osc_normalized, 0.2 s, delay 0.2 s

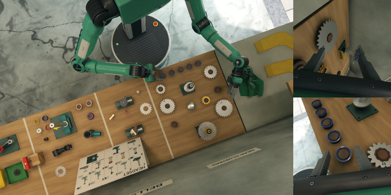R 459 -76 49, 37 69 -63, 88 -47 0, 55. L 787 240 104, 70 -56 -43, 32 -30 90, 75. Base. Camera 652 -290 1457, -8 4 -100, 48 88 0

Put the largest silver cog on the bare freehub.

[0.000, 0.000, 0.000, 0.000, 0.000, 0.000, 0.01, -0.001, 0.000, -0.007, 0.000, 0.000, 0.000, -0.36, 0.000, 0.000, 0.000]
